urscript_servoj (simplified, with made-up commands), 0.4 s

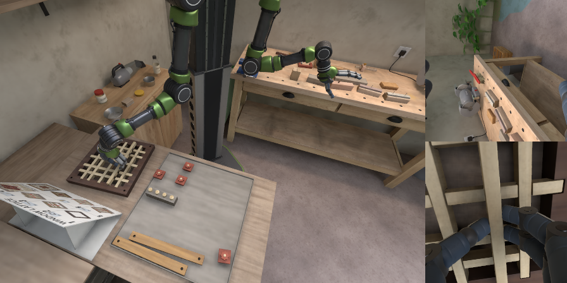R joints 77 3 81 -31 -68 -117, 136 -640 51, 5 9 -99, 68 73 10, 7, tips 0 -13 144, 12 12 146, -12 12 146. L joints 43 -14 132 0 -92 0, 402 520 317, 66 62 -42, -31 -28 -91, 126, tips 0 75 145, 12 -74 147, -12 -74 147. Torso joints 830. Base. Camera 835 -545 882, -56 35 -75, 49 87 4
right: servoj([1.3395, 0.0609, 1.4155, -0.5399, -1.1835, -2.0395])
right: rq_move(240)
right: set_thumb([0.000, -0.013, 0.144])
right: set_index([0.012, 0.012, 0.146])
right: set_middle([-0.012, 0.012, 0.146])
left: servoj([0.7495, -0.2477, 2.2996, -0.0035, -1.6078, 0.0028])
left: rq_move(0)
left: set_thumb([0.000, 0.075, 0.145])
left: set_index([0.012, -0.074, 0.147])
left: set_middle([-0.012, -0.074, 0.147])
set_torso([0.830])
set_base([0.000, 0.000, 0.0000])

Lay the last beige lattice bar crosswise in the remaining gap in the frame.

right: servoj([1.3413, 0.0681, 1.3751, -0.5466, -1.1549, -2.0225])
right: rq_move(255)
right: set_thumb([0.000, 0.014, 0.129])
right: set_index([0.012, -0.013, 0.134])
right: set_middle([-0.012, -0.013, 0.134])
left: servoj([0.7489, -0.2483, 2.3008, -0.0037, -1.6083, 0.0034])
set_base([0.000, 0.000, 0.0002])
